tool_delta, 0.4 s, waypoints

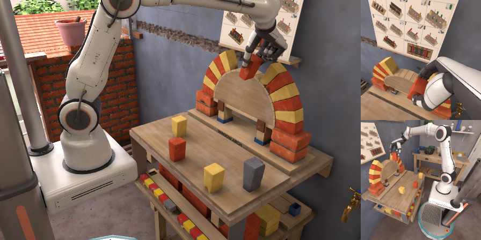R 276 315 1084, -25 90 35, 80 -1 61, 50, tips 22 31 176, 34 101 178, 9 102 178, -15 61 79, -31 60 72. Base. Camera 709, 0 46 89, 100 1 0

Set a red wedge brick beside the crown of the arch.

R497573489498506504485t503532492i498483496m499484495r500501500l501500500 B500500500
